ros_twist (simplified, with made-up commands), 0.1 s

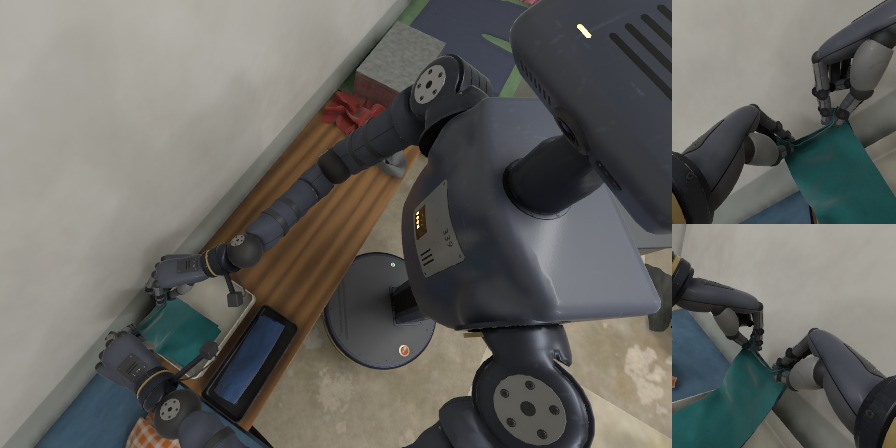R 646 37 176, 59 33 -74, 78 -1 62, 0, tips 14 37 126, 24 48 125, 5 50 127, -10 43 56, -22 41 51. L 694 108 176, 48 -39 -78, -61 49 -62, 0, tips 16 -42 125, 24 -53 127, 3 -48 125, -10 -43 56, -22 -42 51. Base. Camera 311 155 876, -8 -37 -92, -100 6 7

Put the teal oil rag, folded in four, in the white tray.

right_twist: {linear: {x: 0.043, y: -0.027, z: -0.071}, angular: {x: -0.03, y: 0.05, z: 0.00}}
right_gripper: {position: 0.000}
right_thumb: {thumb_x: 0.000, thumb_y: 0.000, thumb_z: 0.000}
right_index: {index_x: 0.000, index_y: 0.000, index_z: 0.000}
right_middle: {middle_x: 0.000, middle_y: 0.000, middle_z: 0.000}
right_ring: {ring_x: 0.000, ring_y: 0.000, ring_z: 0.000}
right_little: {little_x: 0.000, little_y: 0.000, little_z: 0.000}
left_twist: {linear: {x: 0.040, y: -0.028, z: -0.070}, angular: {x: 0.03, y: 0.08, z: -0.01}}
left_gripper: {position: 0.000}
left_thumb: {thumb_x: 0.000, thumb_y: 0.000, thumb_z: 0.000}
left_index: {index_x: 0.000, index_y: 0.000, index_z: 0.000}
left_middle: {middle_x: 0.000, middle_y: 0.000, middle_z: 0.000}
left_ring: {ring_x: 0.000, ring_y: 0.000, ring_z: 0.000}
left_little: {little_x: 0.000, little_y: 0.000, little_z: 0.000}
cmd_vel: {linear: {x: 0.000, y: 0.000}, angular: {z: 0.00}}
